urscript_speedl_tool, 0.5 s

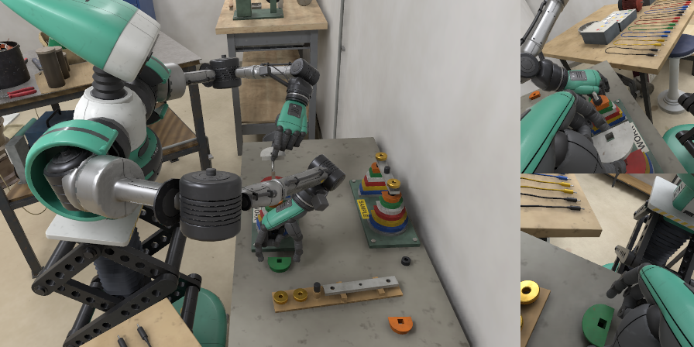R 9 681 672, -2 97 -26, -100 0 7, 44, tips 15 7 124, 15 87 125, 7 44 74, -10 40 66, -22 39 60. L 9 556 921, -36 93 -8, 4 10 99, 22, tips 16 -21 124, 15 -71 125, 7 -45 63, -10 -42 56, -22 -42 51. Base. Camera 1531, -3 56 83, 100 5 0

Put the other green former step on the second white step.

speedl(in_tool([-0.007, 0.000, 0.025, 0.01, 0.00, -0.02]), a=5) # right
rq_move(170) # right
set_thumb([0.000, 0.015, 0.000]) # right
set_index([0.001, -0.018, 0.000]) # right
set_middle([0.000, 0.000, 0.000]) # right
set_ring([0.000, 0.000, 0.000]) # right
set_little([0.000, 0.000, 0.000]) # right
speedl(in_tool([-0.040, 0.011, 0.101, -0.01, 0.00, 0.01]), a=5) # left
rq_move(236) # left
set_thumb([0.000, 0.000, 0.000]) # left
set_index([0.000, 0.000, 0.000]) # left
set_middle([0.000, 0.000, 0.000]) # left
set_ring([0.000, 0.000, 0.000]) # left
set_little([0.000, 0.000, 0.000]) # left
set_base([0.000, 0.000, 0.000])
